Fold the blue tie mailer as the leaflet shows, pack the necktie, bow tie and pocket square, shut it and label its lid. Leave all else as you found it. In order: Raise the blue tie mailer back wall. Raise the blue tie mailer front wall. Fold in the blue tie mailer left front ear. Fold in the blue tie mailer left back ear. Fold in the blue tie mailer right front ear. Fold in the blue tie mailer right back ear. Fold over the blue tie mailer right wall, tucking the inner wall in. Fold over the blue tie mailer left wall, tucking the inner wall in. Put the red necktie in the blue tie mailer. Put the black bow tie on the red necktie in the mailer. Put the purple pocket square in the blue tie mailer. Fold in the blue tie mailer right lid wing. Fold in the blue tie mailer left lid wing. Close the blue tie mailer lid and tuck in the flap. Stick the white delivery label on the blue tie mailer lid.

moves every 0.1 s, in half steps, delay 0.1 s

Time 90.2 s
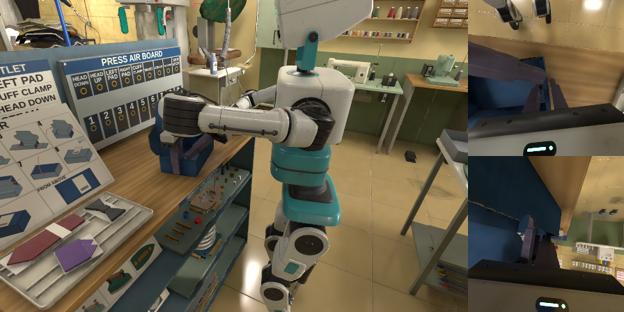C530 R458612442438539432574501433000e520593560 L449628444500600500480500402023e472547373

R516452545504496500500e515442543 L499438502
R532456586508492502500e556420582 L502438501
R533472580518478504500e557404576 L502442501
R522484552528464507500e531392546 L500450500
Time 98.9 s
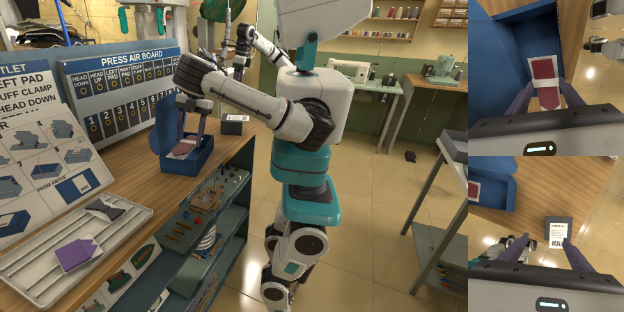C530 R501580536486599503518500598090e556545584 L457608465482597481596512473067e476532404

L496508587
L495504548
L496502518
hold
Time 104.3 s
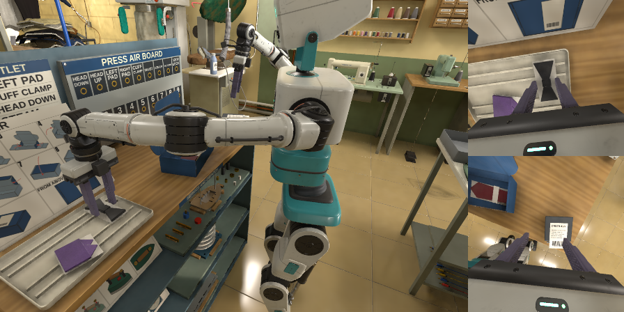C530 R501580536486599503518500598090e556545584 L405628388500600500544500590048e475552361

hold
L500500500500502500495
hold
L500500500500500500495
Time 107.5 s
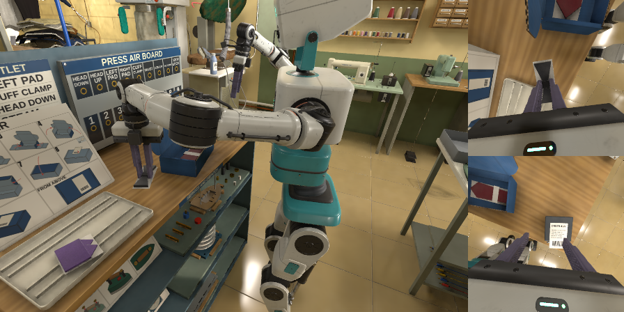C530 R501580536486599503518500598090e556545584 L435612412499600500600501494019e481541353

L575484566501522498500
L576484574501506498500
L570488582
L559492590e482478562
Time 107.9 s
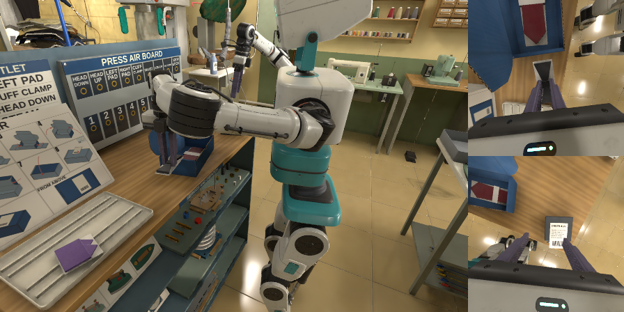C530 R501580536486599503518500598090e556545584 L451608428499600500598501479019e479538360

L542498598
L525504601
L502512598
L485516588
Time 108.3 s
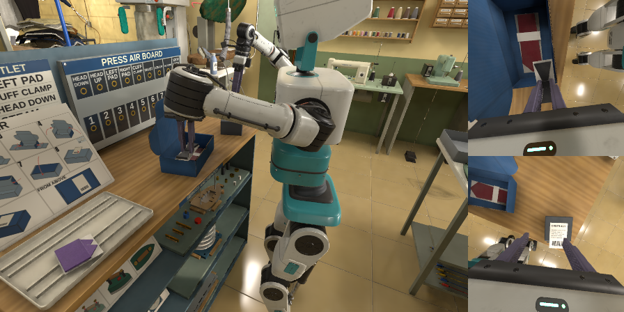C530 R501580536486599503518500598090e556545584 L459608447500600500598500480019e475535374

L487512556
L492506525502500501500
hold
hold
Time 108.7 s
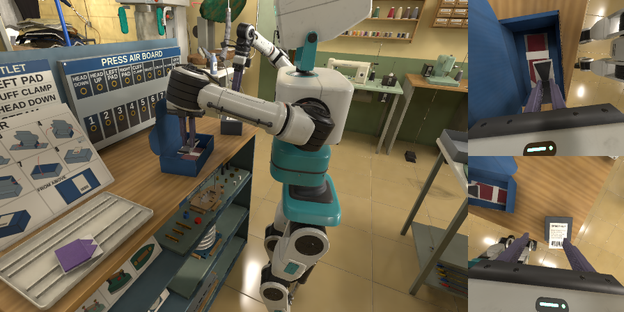C530 R501580536486599503518500598090e556545584 L457611460500600500598500480019e473537387

hold
hold
L498530499
L497560501
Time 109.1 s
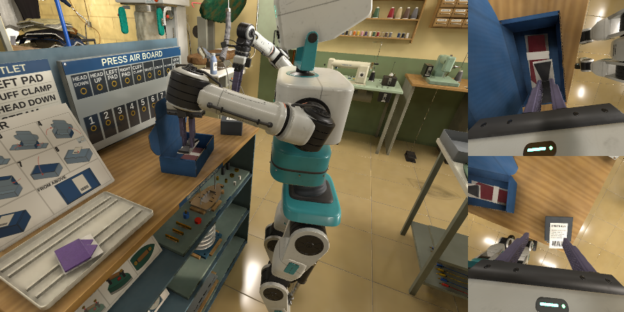C530 R501580536486599503518500598090e556545584 L457611460500600500598500480019e473537387

L497568501
L497560501e495522502
L500544500
L500528500500502500517
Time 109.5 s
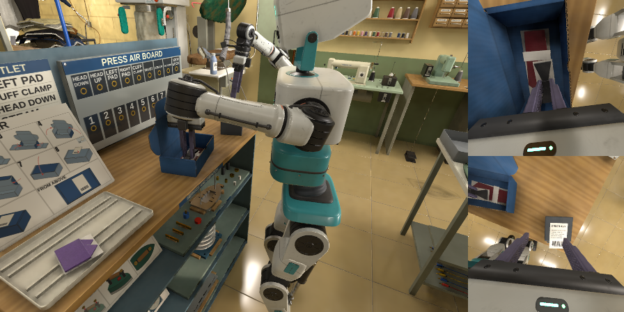C530 R501580536486599503518500598090e556545584 L456625460500600500598500480019e471544388

L500514500
hold
hold
hold
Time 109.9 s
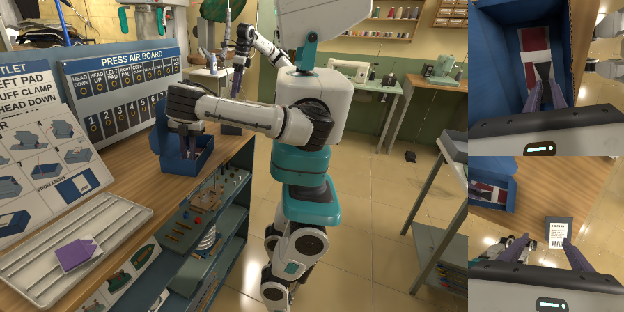C530 R501580536486599503518500598090e556545584 L456628461500600500598500479033e471545388

hold
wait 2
L503472499
L504440500
L507414499
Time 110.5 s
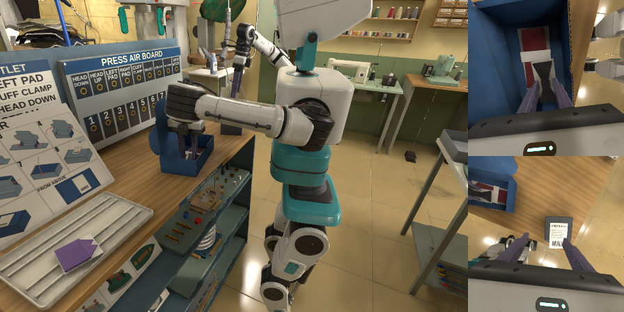C530 R501580536486599503518500598090e556545584 L457624460500600500598500479036e471542387

L508406488502494501500
L503434446507470503500
L497470403512446503508
L484494384516436503500e538494363
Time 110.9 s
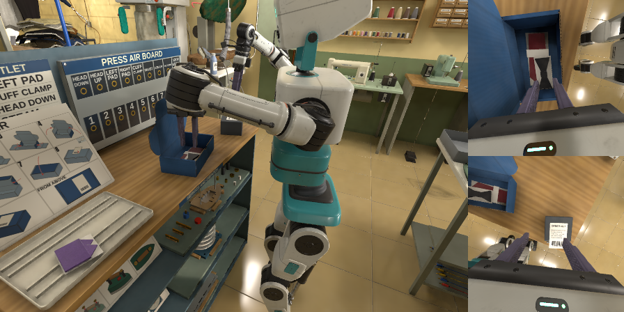C530 R501580536486599503518500598090e556545584 L458607453498600504600503495036e475535372

L469506383515434505520
L456508386515434505500
L447506388516434503532
L440504392516436503500
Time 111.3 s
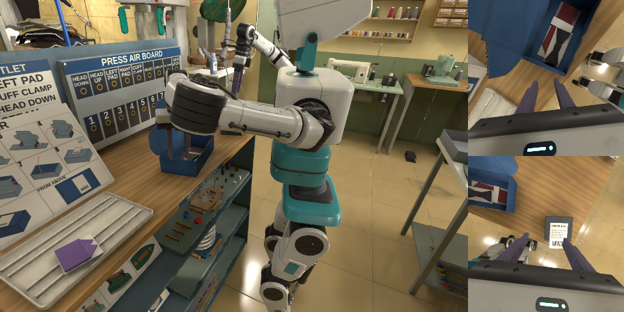C530 R501580536486599503518500598090e556546584 L450608427489598514589504545063e487539345

L437504395514440504512
L434504396507462503500e541520451
L431504399502484501512e531512466
L431502399
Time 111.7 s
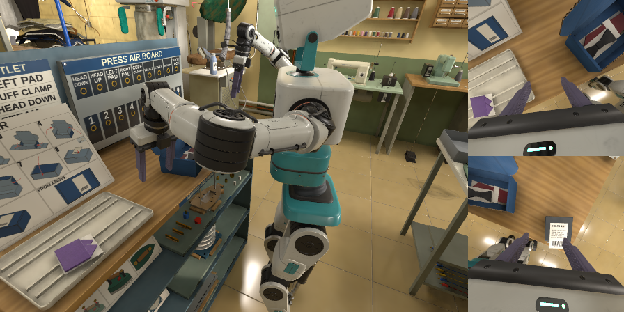C530 R501580536486599503518500598090e556545584 L438609406481597518568500573080e496544334

L432500397499500502504
L434502396
L437502395
L438502393
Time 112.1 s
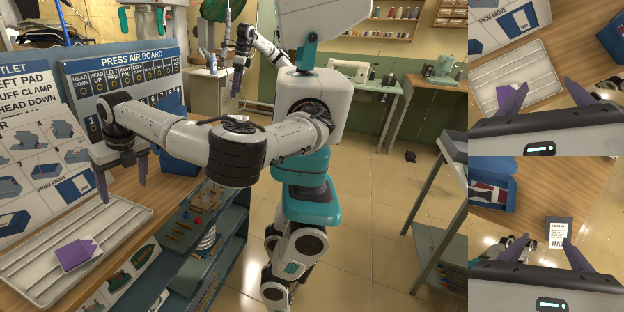C530 R501580536486599503518500598090e556545584 L421609380481596518567499574096e499548330

L442504393
L447502397e482496516
L452500409
L470498442
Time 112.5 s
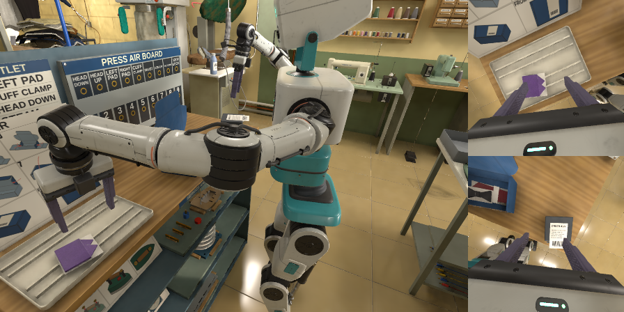C530 R501580536486599503518500598090e556545584 L410610359481596518567499574096e497548332

L488502474
L494500493
hold
hold
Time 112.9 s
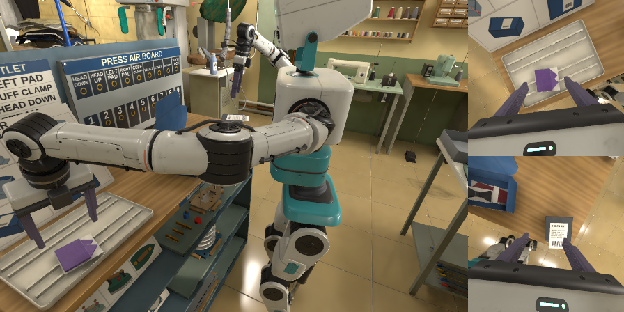C530 R501580536486599503518500598090e556545584 L406610350480596518567500574096e495548334

hold
L496522503
L493546506500502500500
L494554504
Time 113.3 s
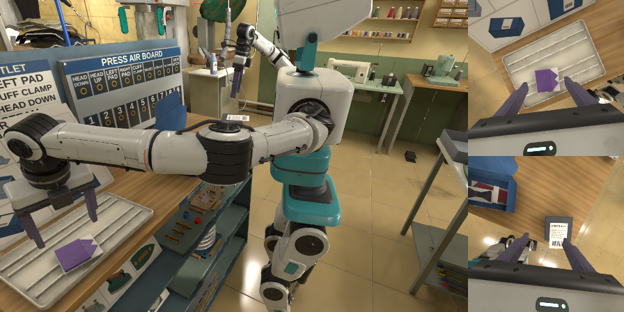C530 R501580536486599503518500598090e556545584 L406612351480596518567500574096e494549334

L496552503500502500500
L499548502
L500542500
L500532500
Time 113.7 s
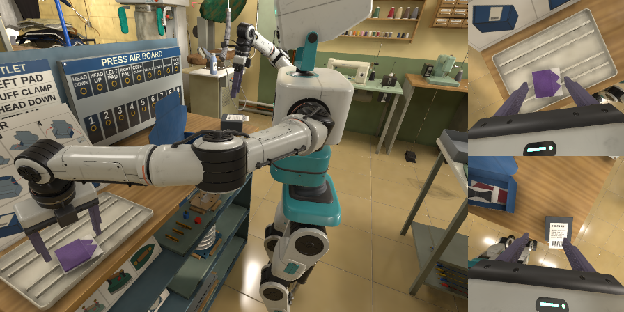C530 R501580536486599503518500598090e556546584 L405624351481596518568500573096e493554334

L500522500500500500495
L500510500
hold
hold
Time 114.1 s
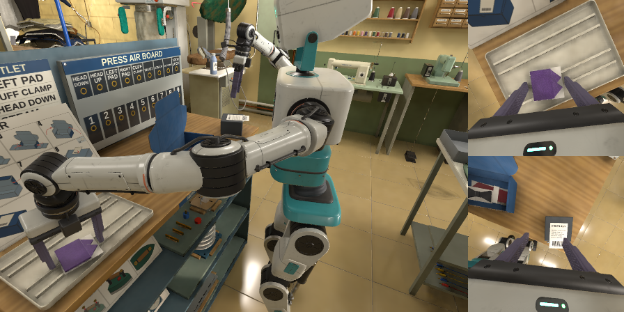C530 R501580536486599503518500598090e556546584 L405629351481596518568500573096e493555334

L500500500500500500495
hold
L500500500500500500495
hold
